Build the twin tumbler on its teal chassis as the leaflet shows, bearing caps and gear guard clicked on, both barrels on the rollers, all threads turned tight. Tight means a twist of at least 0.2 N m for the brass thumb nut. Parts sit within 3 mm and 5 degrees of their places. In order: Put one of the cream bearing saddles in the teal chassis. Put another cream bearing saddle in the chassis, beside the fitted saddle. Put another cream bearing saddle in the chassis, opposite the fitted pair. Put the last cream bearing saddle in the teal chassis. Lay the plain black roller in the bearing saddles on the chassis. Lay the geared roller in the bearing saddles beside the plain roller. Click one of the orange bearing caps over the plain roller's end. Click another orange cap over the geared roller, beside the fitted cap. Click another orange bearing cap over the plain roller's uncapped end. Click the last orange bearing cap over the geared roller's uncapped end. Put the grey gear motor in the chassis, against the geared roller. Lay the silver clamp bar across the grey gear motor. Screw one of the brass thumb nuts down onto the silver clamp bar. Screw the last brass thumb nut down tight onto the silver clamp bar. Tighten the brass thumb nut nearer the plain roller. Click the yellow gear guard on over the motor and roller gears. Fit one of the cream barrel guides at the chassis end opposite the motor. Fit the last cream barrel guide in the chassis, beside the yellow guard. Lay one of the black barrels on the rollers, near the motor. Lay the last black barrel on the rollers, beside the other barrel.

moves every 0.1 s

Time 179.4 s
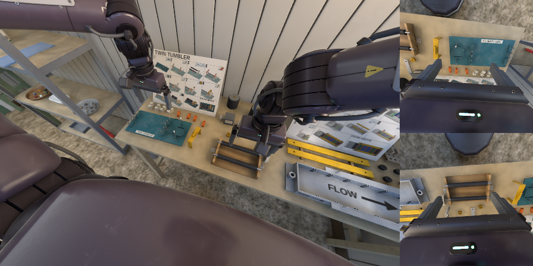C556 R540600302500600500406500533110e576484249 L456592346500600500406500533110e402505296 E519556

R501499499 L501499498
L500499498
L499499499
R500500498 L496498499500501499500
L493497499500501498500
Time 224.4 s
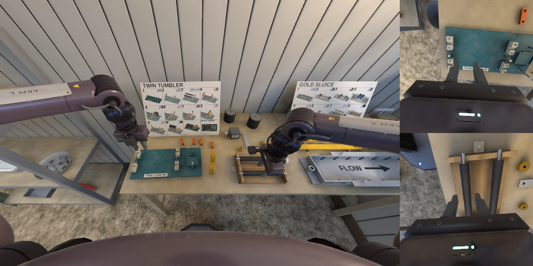C550 R566639313499600500500500600038e619539272 L434624332500600500600500504031e386532281 E500550

R499516499e497512508
R500517499e498514506
R500515499e498512505
R500511500e498511504
R500507499e499509502
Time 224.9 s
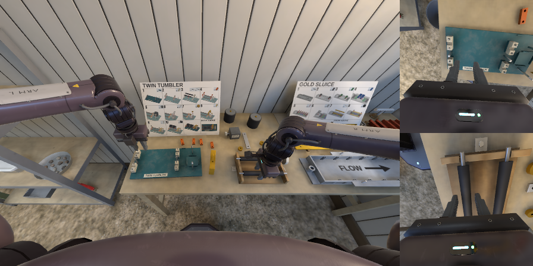C550 R566648313500600500500500600038e619545274 L434624332500600500600500504031e386532280 E500550

hold
R500500499
hold
hold
R500499499500500500462
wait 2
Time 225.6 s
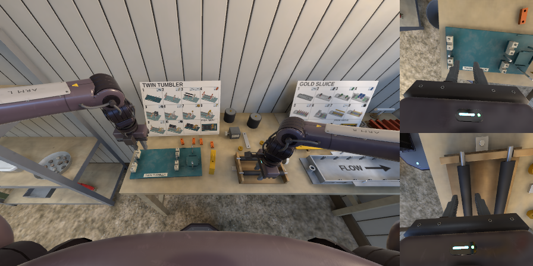C550 R566648313500600500500500600038e619546274 L434623332500600500600500504031e386532280 E500550

hold
hold
hold
R499499499
R499493499
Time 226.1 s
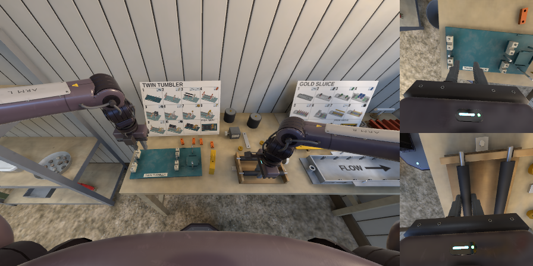C550 R566648313500600500500500600021e619546274 L434623332500600500600500504031e386532280 E500550

R498486499
R493476500
R485468501
R471471502
R459479503500499500500
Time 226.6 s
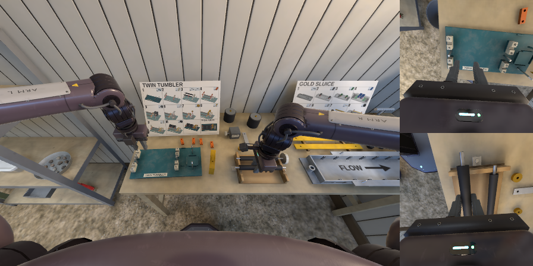C550 R556635314500600500500500600021e616541277 L434623332500600500600500504031e385532281 E500550

R451486505e467486538
R448490505500499500500e459480539
R447491505500498500500e456483536
R448492504e457492531
R448492504e456496527
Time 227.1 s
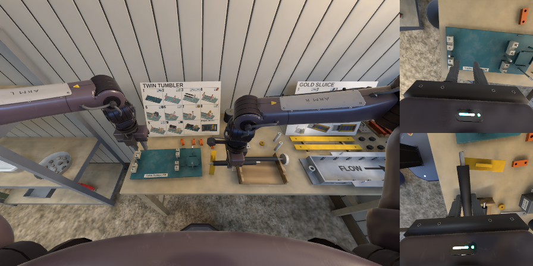C550 R527630317500600500498500600021e595534296 L434624332500600500600500504031e386532280 E500550

R449492504500499501500e453491522
R451492504e453486517
R455492504501499500500e456491513
R463493503501499500500e465498509
R472495502e473500506
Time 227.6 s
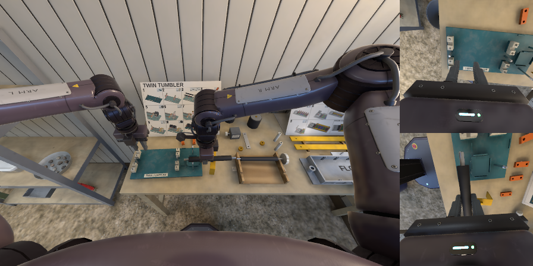C550 R503627320500600500496500600021e572530305 L434624332500600500600500504031e386532280 E500550

R482496501500499501500
R490497500
R496498500
hold
R501499499
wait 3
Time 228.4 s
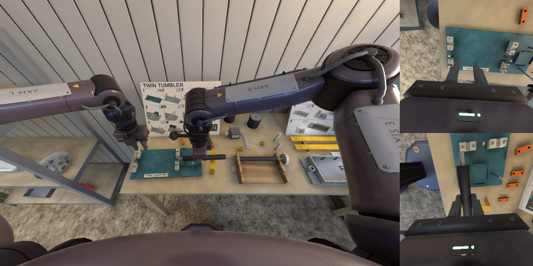C550 R498626320500600500495500600021e566530306 L434624332500600500600500504031e386532280 E500550

R503499499
hold
R502499499
hold
hold
B500503500
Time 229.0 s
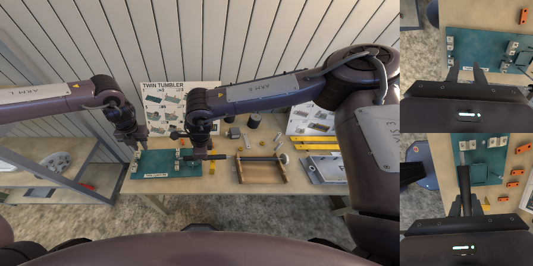C550 R499626320500600500495500600021e566530306 L434624332500600500600500504031e386532280 E500550

B500510500
B500520500
B500531500
B500540500
B500547500
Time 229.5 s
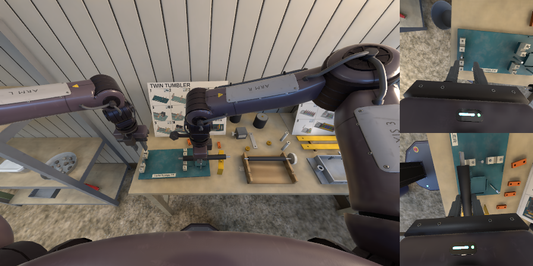C550 R498626320499600500495500600021e565530306 L434624332499600500600501504031e385532280 E500550

B501551500
B501554500
B501553500
B500551499
B500546499
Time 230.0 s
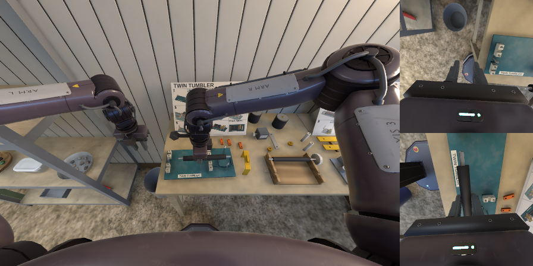C550 R499626320500600500495500600021e567530306 L435624332500600500600500504031e387532280 E500550

B500539500
B501531500
B501521500
B500510500
hold
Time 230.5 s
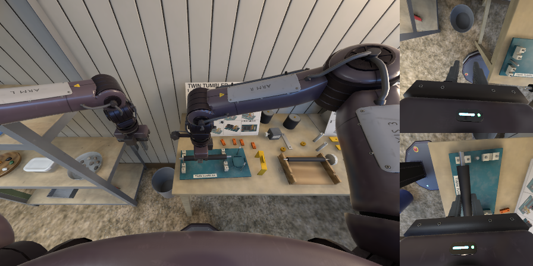C550 R500626320500600500495500600021e569530306 L436624332500600500600500504031e388532280 E500550

hold
hold
hold
hold
hold
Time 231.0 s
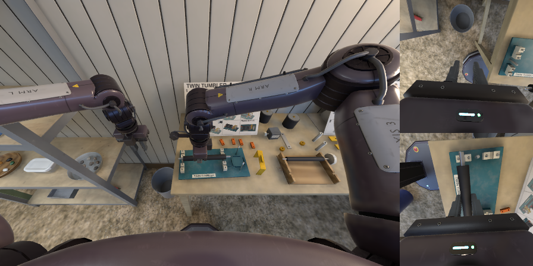C550 R498626320500600500495500600021e566530306 L434624332500600500600500504031e386532280 E500550

hold
hold
L503499499500501500500
L501499499500500500500
R500503499
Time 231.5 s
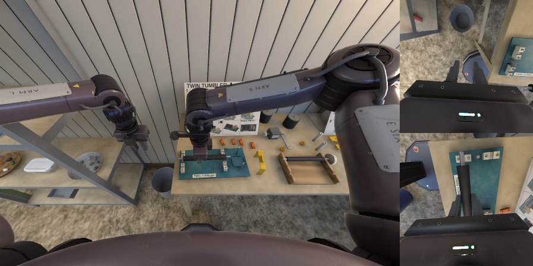C550 R499626320500600500495500600021e566530306 L434624332500600500600500504031e386532280 E500550

R500509499
R501516499
R501522500
R501521500
R501513499
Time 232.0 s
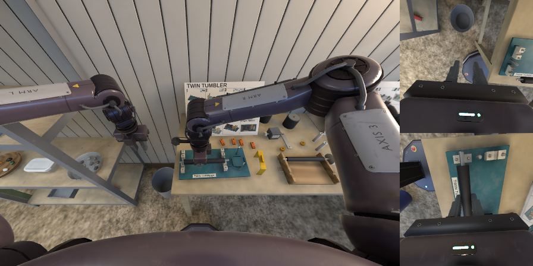C550 R499636321500600500495500600021e565535307 L434624332500600500600500504031e386532280 E500550

R501506499
hold
hold
R501499498
R501503498
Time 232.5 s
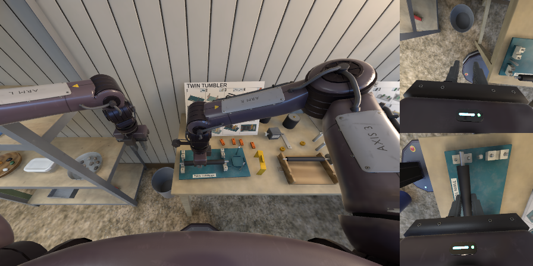C550 R498638321500600500495500600021e565536308 L434624332500600500600500504031e386532280 E500550

R501508498500500499500
R501509498
R500508499
R501507499
R501506498
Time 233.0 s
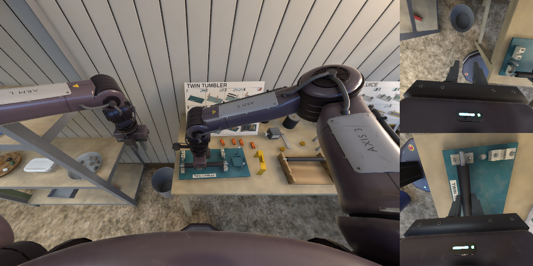C550 R499643320501600500495500600021e563539308 L434624332500600500600500504031e386532280 E500550

R501507499
R501508499
R501507499
R501504499
R501502499
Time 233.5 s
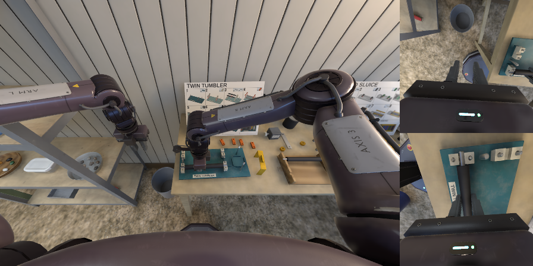C550 R498647320500600500495500600021e562541309 L434624332500600500600500504031e386532280 E500550

hold
hold
R501500499500500500517
hold
hold
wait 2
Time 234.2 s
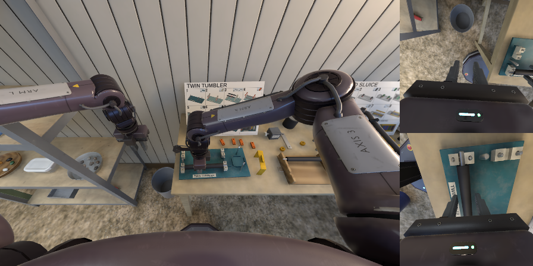C550 R498647320500600500495500600038e562542309 L434624332500600500600500504031e386532280 E500550

hold
R501496498
R501490498
R502480499500501500500
R503468499
R508463500501505500500
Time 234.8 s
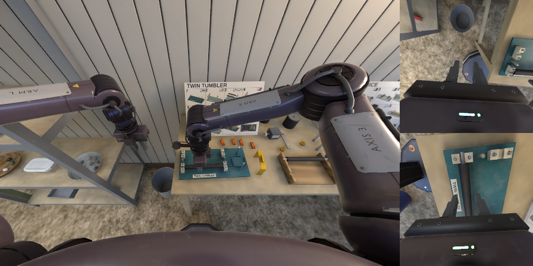C550 R499638320500600500496500600038e564537308 L434624332500600500600500504031e386532280 E500550

R516466500500511500500
R528475501500518500500
R542487502500526500500e535488488
R550495503500532500500e538488484
R553498503500535500500e541496482
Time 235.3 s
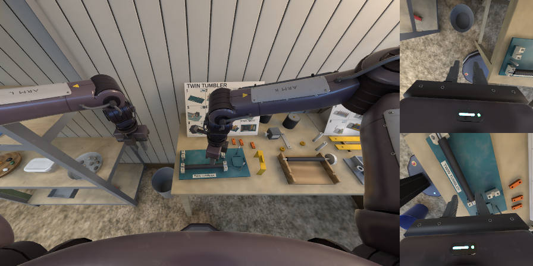C550 R516627322500600500536499593038e582529302 L434624332500600500600500504031e386532280 E500550

R554499503499536500500
R553499503500536500500
R554500503500536500500
R554500504500536500500
R554500503500535499500
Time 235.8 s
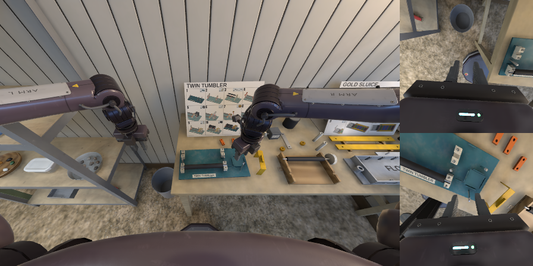C550 R546627324499600500588501547038e606533288 L434624332500600500600500504031e386532280 E500550

R554499503500535499500
R553499504500536500500e524505472
R553499504500536500500
R553499503500535499500
R553500503500535499500
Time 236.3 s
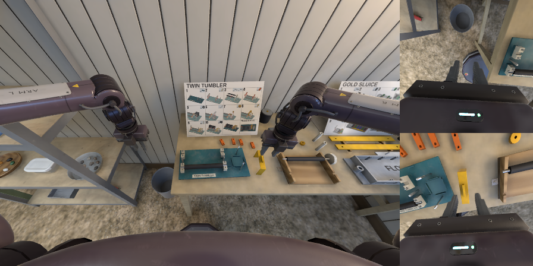C550 R576627327500600500598500480038e620538271 L434624332500600500600500504031e386532280 E500550

R553500503500536500500
R553500503500536500500
R553499503500535499500
R553499504500535499500
R552499504500536499500e502502495
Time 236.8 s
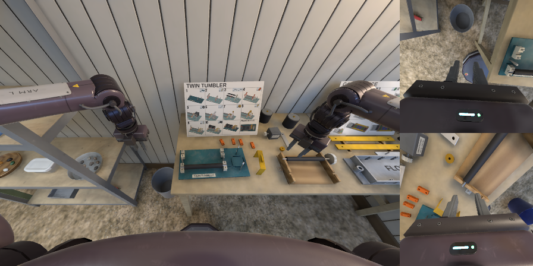C550 R606627329499600500562500421038e625543260 L434624332500600500600500504031e385532281 E500550

R552499504500536499500e501499497
R549501504500533499500e499500503
R543506502500529500500e498501506
R533513502500523499500
R520519501501514499500
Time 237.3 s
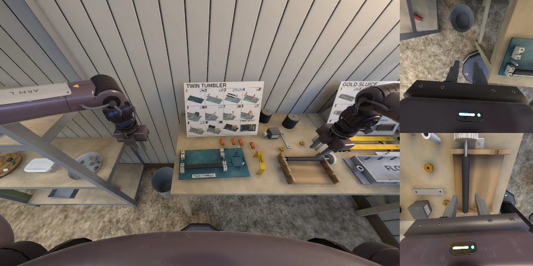C550 R631631331499600499506500400038e625544260 L434624332500600500600500504031e385532281 E500550

R509520500501507499500
R503514499
R500507499
R499501499500500500500
hold
